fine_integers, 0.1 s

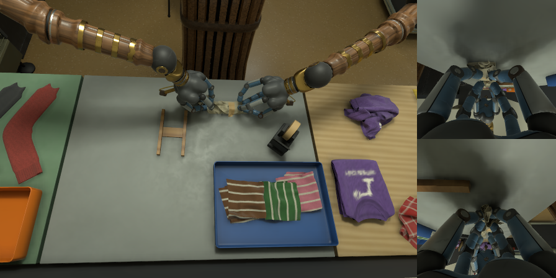R 362 -63 25, 1 51 -86, -70 61 36, 13, tips 0 -14 179, 16 1 180, -1 19 180, -18 1 181. L 365 86 37, 0 -71 -71, 71 49 -50, 24, tips 0 20 176, 23 -2 176, 0 -24 178, -27 0 178. Base. Camera 824 -112 800, -37 7 -93, 1 100 7
36153,-6322,2537,-10772,26310,7222,1266,0,-1366,17916,1626,52,17994,-72,1859,17958,-1814,108,18072,36524,8582,3682,10310,24514,-10176,2447,0,1964,17568,2294,-179,17582,28,-2443,17785,-2677,10,17820,0,0,0

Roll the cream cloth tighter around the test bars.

36178,-6427,2285,-10778,26352,7179,0,0,-786,17927,892,12,17900,-6,1827,17868,-1570,-23,17859,36493,8561,3343,10315,24531,-10188,3071,0,2550,17877,2856,-19,17853,28,-2423,17767,-2678,10,17835,9,15,-1
